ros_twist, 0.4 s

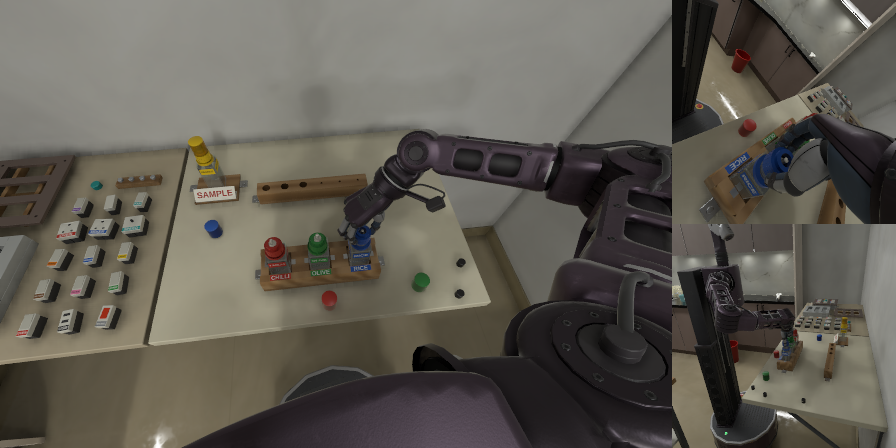R 381 -168 150, 0 0 -100, -9 100 0, 28, tips 14 17 105, 21 58 105, 5 59 104, -9 36 47, -18 35 43. Base. Head -19 58. Camera 116 -25 656, 51 -17 -84, -32 -95 0

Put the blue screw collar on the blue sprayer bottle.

twist: {linear: {x: 0.001, y: 0.000, z: -0.002}, angular: {x: 0.00, y: 0.00, z: 0.00}}
gripper: {position: 0.014}
thumb: {thumb_x: -0.004, thumb_y: 0.001, thumb_z: -0.002}
index: {index_x: 0.000, index_y: 0.000, index_z: 0.000}
middle: {middle_x: 0.000, middle_y: 0.000, middle_z: 0.000}
ring: {ring_x: 0.000, ring_y: 0.000, ring_z: 0.000}
little: {little_x: 0.000, little_y: 0.000, little_z: 0.000}
cmd_vel: {linear: {x: 0.000, y: 0.000}, angular: {z: 0.000}}
head: {pan: 0.00, tilt: 0.00}
